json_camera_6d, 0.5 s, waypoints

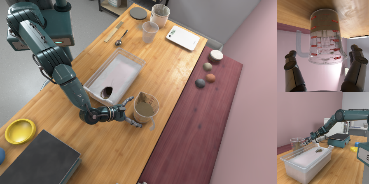R -12 94 767, 77 2 63, -31 -86 41, 106, tips 0 -72 117, 10 71 118, -10 71 118. Camera 1674, 14 -47 -87
{"arm": {"position": [-0.012, 0.094, 0.767], "rotation": [-0.551, 0.512, 0.659, -0.312, -0.859, 0.406], "gripper": 0.106, "thumb": [0.000, -0.072, 0.117], "index": [0.010, 0.071, 0.118], "middle": [-0.010, 0.071, 0.118]}}

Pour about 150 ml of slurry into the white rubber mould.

{"arm": {"position": [0.010, 0.087, 0.790], "rotation": [-0.543, 0.530, 0.652, -0.348, -0.848, 0.400], "gripper": 0.106, "thumb": [0.000, -0.072, 0.117], "index": [0.010, 0.071, 0.118], "middle": [-0.010, 0.071, 0.118]}}
